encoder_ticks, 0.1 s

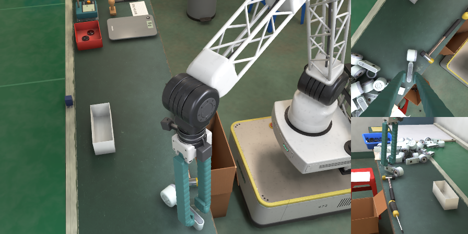R joints -34 23 90 6 67 -89, 711 494 71, -4 9 -100, -86 -52 -1, 33. Torso joints 132. Camera 871 995 1034, -14 -66 -74, -98 19 1
1656,2310,3070,2116,2806,1034,33,132

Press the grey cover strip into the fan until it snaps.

1657,2318,3050,2116,2817,1034,33,132
